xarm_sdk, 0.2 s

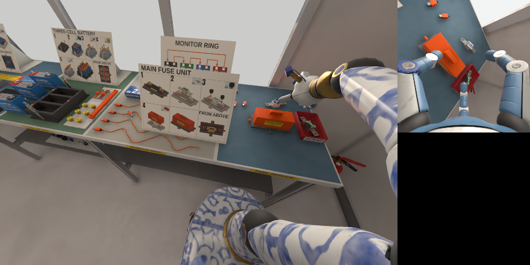R 509 -93 211, 71 0 -71, 32 -89 33, 90, tips 0 -53 146, 46 26 146, -46 27 146. Base. Camera 13 166 542, 60 13 -79, 21 -98 0
arm.set_servo_cartesian([508.8, -93.5, 211.3, 155.3, -38.9, 36.1])
arm.set_gripper_position(538)
arm.move_thumb(0.0, -53.0, 146.3)
arm.move_index(45.6, 26.2, 146.3)
arm.move_middle(-46.1, 26.9, 146.3)
base.move(0.0, 0.0, 0.0)

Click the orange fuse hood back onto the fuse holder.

finish()
